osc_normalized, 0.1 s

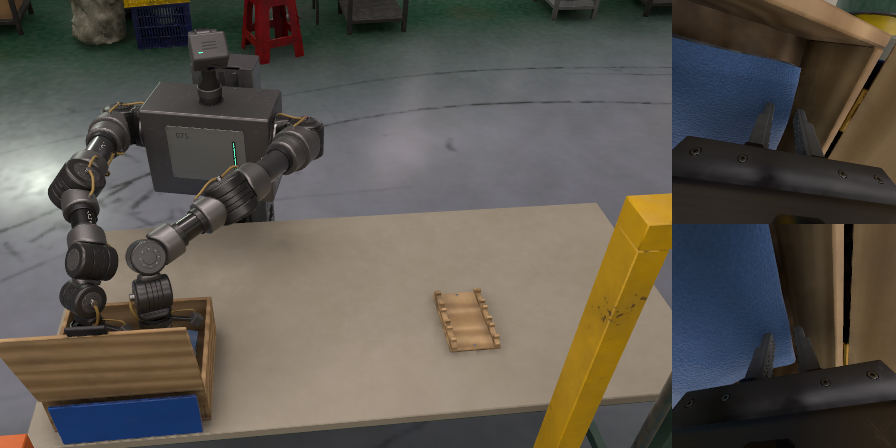R 762 -90 90, 34 9 -94, 91 22 35, 26. L 730 47 92, 34 8 -94, 91 21 35, 26. Base. Camera 1569 519 1259, -77 -9 -63, -12 99 1

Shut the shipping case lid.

[-0.001, -0.001, 0.038, 0.000, 0.000, 0.000, 0.53, -0.003, 0.002, 0.037, 0.000, 0.000, 0.000, 0.52, 0.000, 0.000, 0.000]
